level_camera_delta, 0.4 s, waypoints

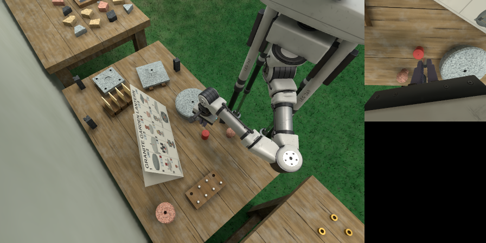R 103 911 466, 0 100 0, -79 0 61, 11. Base. Camera 1042, 0 89 46, 100 0 0

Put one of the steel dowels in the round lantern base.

R468493646500500500489 B500500500
